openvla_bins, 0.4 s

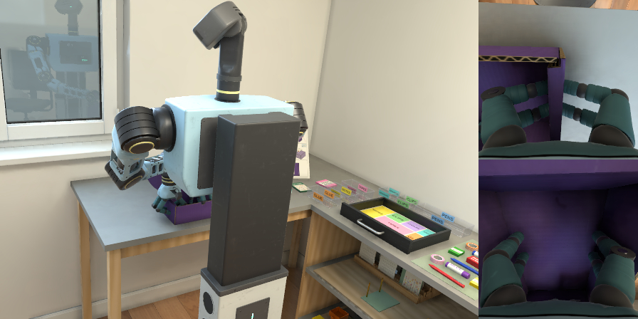R -154 189 1691, -9 94 32, 52 32 -79, 100, tips 18 -58 131, 19 58 131, -19 58 131, -19 -58 131. L -271 216 1609, -7 95 31, -84 11 -54, 4, tips 19 8 105, 19 -11 105, -19 -12 106, -19 8 105. Base. Camera 1542, 9 -94 -32

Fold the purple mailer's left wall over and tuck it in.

128 128 128 128 128 128 229 128 128 128 128 128 128 128 128 128 128 128 128 126 137 131 121 126 141 0 128 129 128 128 125 130 128 126 130 128 129 129 128 128 128
